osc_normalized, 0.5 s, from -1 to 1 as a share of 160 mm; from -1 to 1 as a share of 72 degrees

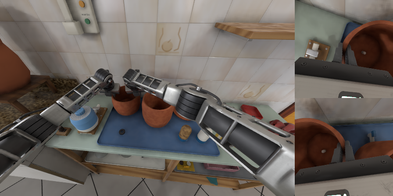R 624 36 925, 46 -10 -88, 2 -99 13, 9. L 622 205 926, 44 11 -89, 0 -99 -12, 10. Base. Camera 123 -3 1346, 74 -3 -67, -4 -100 0

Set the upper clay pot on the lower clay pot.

[-0.007, 0.005, 0.118, 0.000, 0.000, 0.000, 1.00, -0.009, 0.003, 0.118, 0.000, 0.000, 0.000, 1.00, 0.000, 0.000, 0.000]
